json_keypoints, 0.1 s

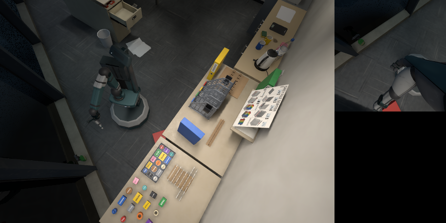R 454 -35 768, 50 45 -74, -39 -64 -66, 96, tips 15 -12 123, 21 106 124, 4 107 125. Base. Camera 732 667 2286, -36 -5 -93, -22 98 3
{"arm": {"points": [393.4, -89.7, 856.4, 476.4, 1.9, 806.6, 431.4, -72.6, 729.8], "thumb": [14.9, -12.2, 122.9], "index": [21.3, 105.8, 123.9], "middle": [4.3, 106.7, 125.3]}, "base": [0.0, 0.0, 0.000]}

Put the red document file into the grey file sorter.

{"arm": {"points": [393.4, -89.6, 834.4, 476.4, 1.9, 784.4, 431.4, -72.5, 707.8], "thumb": [14.8, -12.0, 122.6], "index": [21.2, 105.6, 123.9], "middle": [4.2, 107.1, 125.5]}}
